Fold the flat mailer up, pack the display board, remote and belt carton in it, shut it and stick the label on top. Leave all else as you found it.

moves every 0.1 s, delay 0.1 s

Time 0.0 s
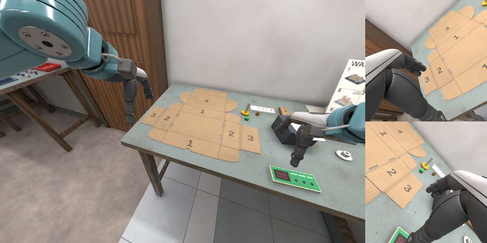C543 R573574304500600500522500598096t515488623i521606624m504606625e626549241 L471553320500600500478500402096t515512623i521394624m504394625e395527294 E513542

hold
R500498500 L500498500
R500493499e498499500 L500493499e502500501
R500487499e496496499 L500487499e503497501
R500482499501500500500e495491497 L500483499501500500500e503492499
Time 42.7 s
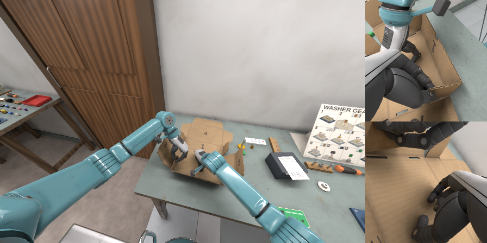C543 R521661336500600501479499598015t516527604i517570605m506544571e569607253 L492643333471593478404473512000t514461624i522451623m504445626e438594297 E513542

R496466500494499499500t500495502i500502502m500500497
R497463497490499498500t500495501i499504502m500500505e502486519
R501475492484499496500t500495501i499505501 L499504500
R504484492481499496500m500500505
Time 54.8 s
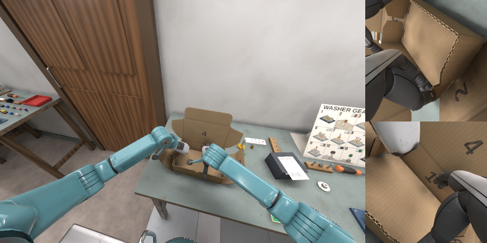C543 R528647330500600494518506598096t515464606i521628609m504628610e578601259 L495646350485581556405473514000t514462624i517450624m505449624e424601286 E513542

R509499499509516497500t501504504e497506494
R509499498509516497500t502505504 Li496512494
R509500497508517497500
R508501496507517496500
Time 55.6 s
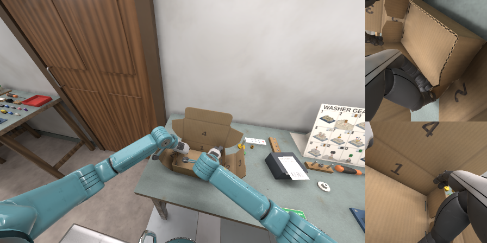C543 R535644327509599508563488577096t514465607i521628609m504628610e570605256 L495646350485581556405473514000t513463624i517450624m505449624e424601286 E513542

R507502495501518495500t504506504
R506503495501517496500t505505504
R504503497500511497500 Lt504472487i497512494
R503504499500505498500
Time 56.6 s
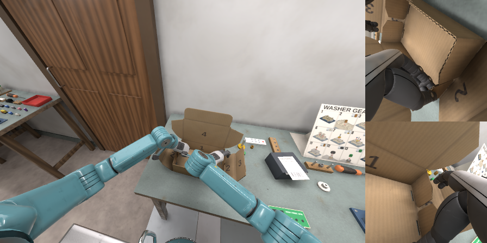C543 R538643324515599505579485560096t515466609i521628609m504628610e564606257 L495646350485581556405473514000t515462624i522450624m505449624e424601286 E513542

hold
hold
Rt505502501
hold
R500502502t504501500
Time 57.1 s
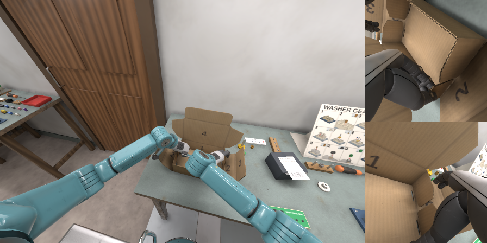C543 R538643324514599505578486560096t516467609i521628609m504628610e564606256 L495645350485581556405473514000t515462624i522449624m505449624e424601286 E513542

R501506503498501502500
R501509504496500504500
R501510504495500505500
R501509502495501505500 Lt504479491i498511495m500504498
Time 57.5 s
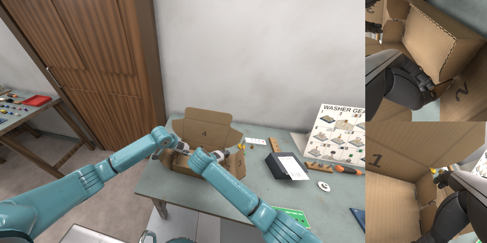C543 R538645325508600500578494562096t515466608i521628609m504628610e565605257 L495646350485581557405473514000t515462624i522449624m505449624e424601286 E513542

R501508501 Lt501493498i499504499m500501500
Lt500501500i501500500m500499500
R501507501i501497502m501498501 Lt500501500i501499500m500499500
Lt500501500i501498500m500498500
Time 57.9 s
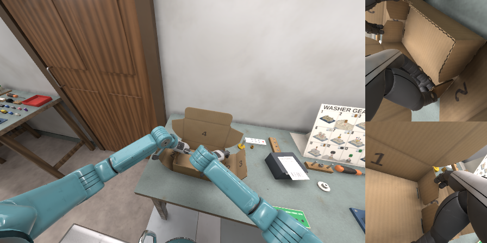C543 R537645325506600499579496562096t515466608i521629607m503630609e565605257 L495646350485581556405473514002t514465624i522448625m505448625e424601286 E513542

Rm501497501 Lt501501500i500497500m500497500
Ri501496503 Lt501505500i500492500m500492500
Rt505503503m502497502 Lt501508500i500489500m500490500
Lt500506500m499492501
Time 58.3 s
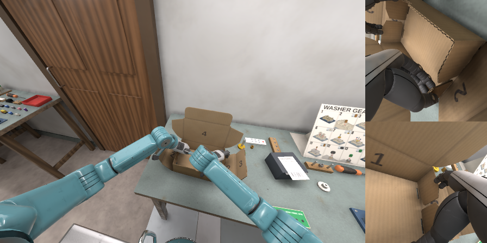C543 R537645325506600499579496562096t515465608i521629608m503629609e565605257 L495646350485581556405473514014t515470624i522441625m505440624e424601286 E513542

R501507501498501501500i501496504 Lt500502500i499495501m499495501
L500497501499499500500t500501500i499497500m499496500
Rt504503502i501495504 L498479499495497498500t500506500i500492500m500492500
Rm502497502 L495459497491494495500t500512500i500487500m500487500
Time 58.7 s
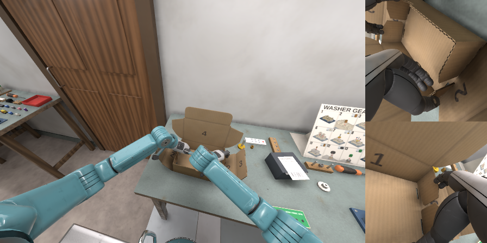C543 R538645325507600500579495562096t515465608i521629609m504629610e565605257 L495642349485583554404474513025t515473624i521433625m504433625e424600287 E513542

Ri502494503 L491450497489494492500t500513500i500486500m500487500
Rm502497502 L487453498489496491500
L482460504490500488500
L477469509491503486500
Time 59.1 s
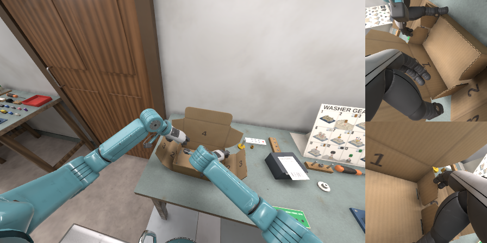C543 R538645325507600500579495562096t515465608i522628608m504628611e565605257 L490623348495592540401490511051t515486624i521420625m504420625e417595290 E513542

Ri501494504 L474475511493506485500
L476479511494506486500
L486487508496504491500
Ri500494504m501498501 L496496504
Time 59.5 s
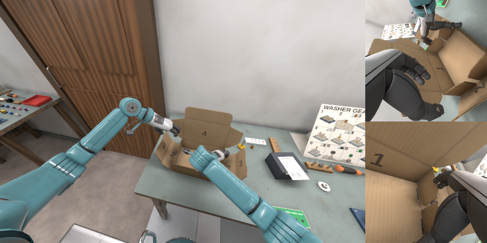C543 R538645325507600500579495562096t515465608i522628608m504628611e565605257 L481614351515594532402510518052t515486624i521419625m504420625e411591290 E513542

hold
Rt505504502i500493504
Rm501498500 L497503503500500499500i500501500
L483508509499502495500
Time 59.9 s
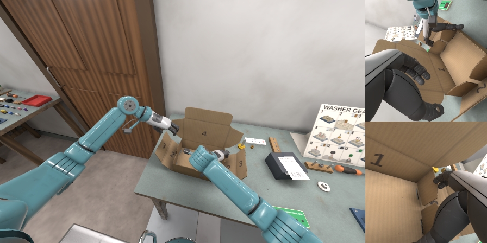C543 R538645325507600500579495562096t515465607i521628609m504627611e565605257 L481614351516593532402511518052t515486624i521420625m504420625e410591290 E513542

L467514516498504491500
Ri500494504 L460519519497505489500
Rt505503502m501500500 L460522519497505489500
L465527515498503490500
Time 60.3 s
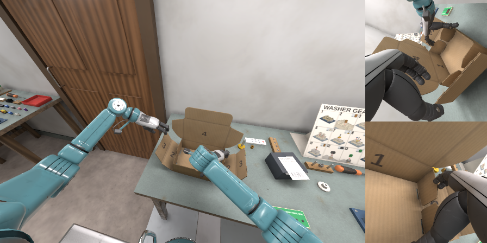C543 R538645325507600500579495562096t515465607i521628609m504627610e565605257 L466621358532591526407526524051t515487624i521420625m504420625e407591288 E513542

L471533512498502492500
L485540506498501494500
Rm501500501 L501541502499500496500
Ri501493505 L518526497499499498500
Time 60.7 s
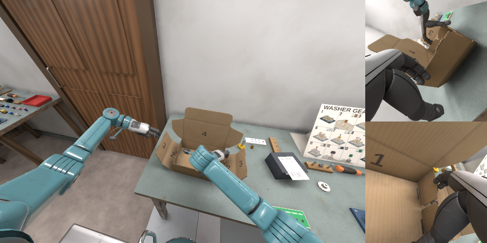C543 R538645325507600499579495562096t515465607i521628609m504627610e565605257 L459634360542588524410536525051t515487624i521420625m504420625e410592289 E513542

Rt505502501 L530506493
Rm501500500 L537492490500500500500
L540487489
L543489489500500501500
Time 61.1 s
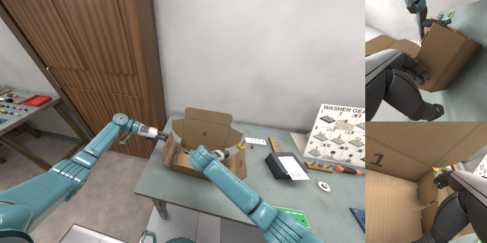C543 R538645325507600500579495562096t515465606i521628609m504628610e565605257 L472635356543587524411537525051t515487624i521420625m504420625e414596287 E513542

L544495489t500503500i500497500m500497500
Rt505502501 L541505490499500497500m500496500
L536514491498500492500t500501500i500499500m500499500
L529522493497500490500t500499500
